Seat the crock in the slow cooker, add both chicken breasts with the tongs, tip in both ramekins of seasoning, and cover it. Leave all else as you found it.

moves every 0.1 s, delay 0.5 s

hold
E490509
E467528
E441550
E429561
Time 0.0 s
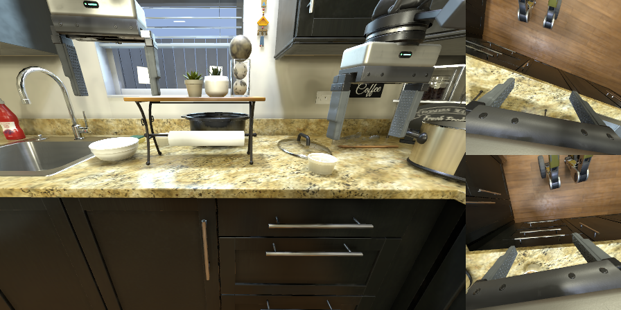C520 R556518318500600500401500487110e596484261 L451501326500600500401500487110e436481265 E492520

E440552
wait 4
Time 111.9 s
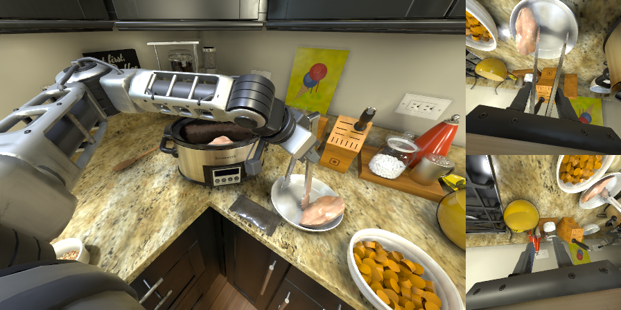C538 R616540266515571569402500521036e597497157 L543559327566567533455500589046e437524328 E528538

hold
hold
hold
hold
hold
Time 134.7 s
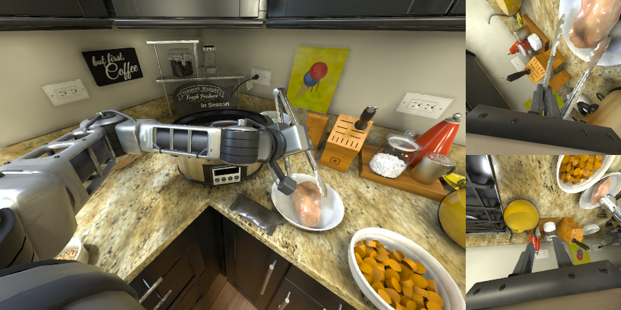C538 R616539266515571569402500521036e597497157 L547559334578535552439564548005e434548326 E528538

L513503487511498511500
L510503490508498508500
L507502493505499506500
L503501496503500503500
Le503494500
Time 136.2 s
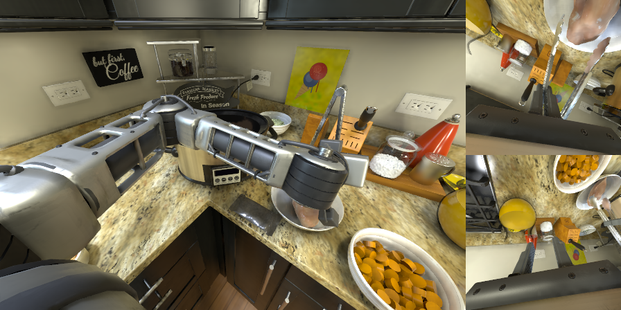C538 R613539269511570571401500516036e598498158 L559561324562538569421523557005e467540328 E528538

R460497536504478501503 L500508500
R460497536504478502500 L500505501
R459497536504478502500
R459497536505478502500
R460497535505478502500e507509554
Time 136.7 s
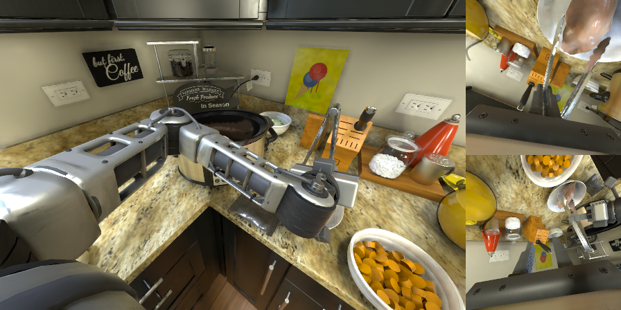C538 R595538286485566573402498482036e610500174 L559568322562534571421523557005e468545327 E528538

R461498534504478502500e504513555
R462498532504479501500
R469498526503483501500
R478498519502488501500
R489499509502494501500
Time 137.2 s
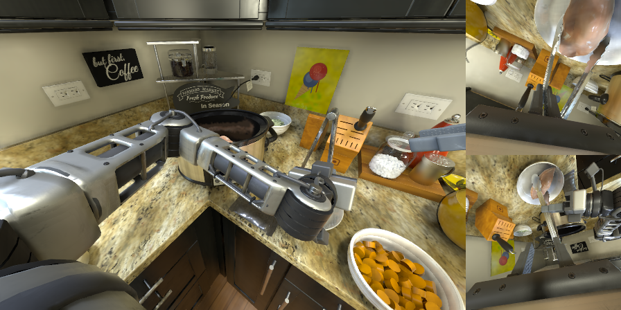C538 R572537307452560564419498442039e616497199 L559571322562534571421523557005e468547327 E528538

R496500503
L500500499
hold
R499501500
R495504504
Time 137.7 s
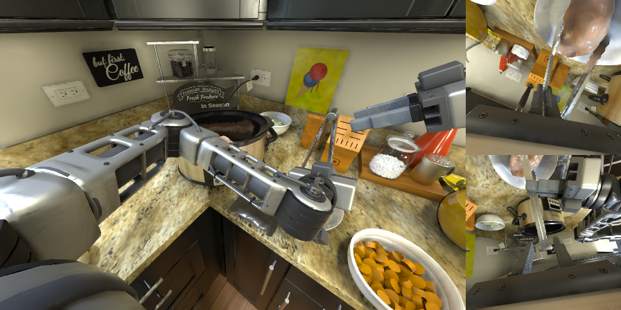C538 R556536321433556549441500420039e615503224 L559571322562534571421523557005e468547327 E528538

R490508508499500500500
R488511510
R487511510
R488510509
R490508507
R494504504
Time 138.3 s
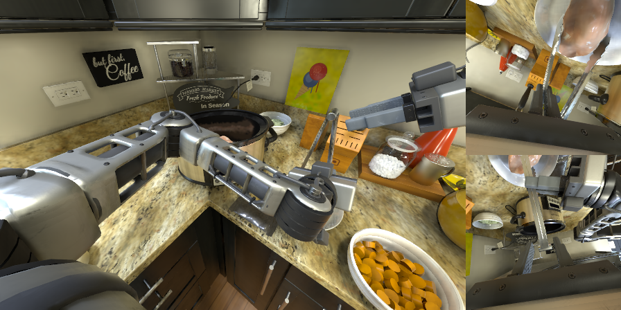C538 R555537322433556549441500419039e614503226 L559571322562534571421523557005e468547327 E528538

hold
R500500500
R500500500499500500476
hold
R500500500
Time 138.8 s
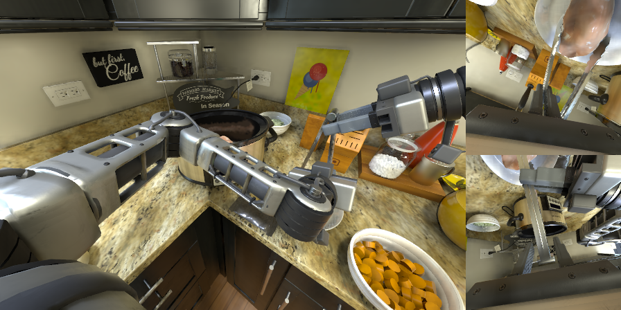C538 R548542326433556549441499419039e612504233 L559571322562534571421523557005e468547327 E528538

hold
R500500499500500500500
R500500500500500500495
hold
R500500500
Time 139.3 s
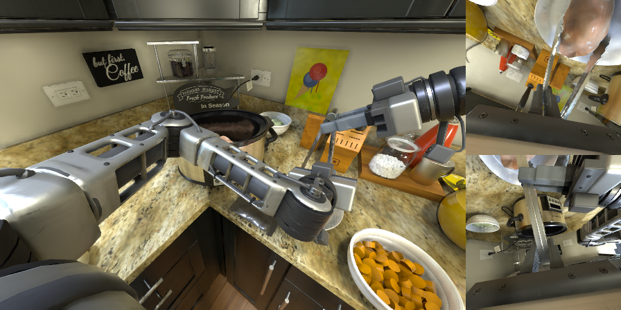C538 R548542327433556548441499420018e611504234 L559571322562534571421523557005e468547327 E528538

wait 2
L500499500501501500527
L499499500
L494497494
L489494487500500500504
L487492485
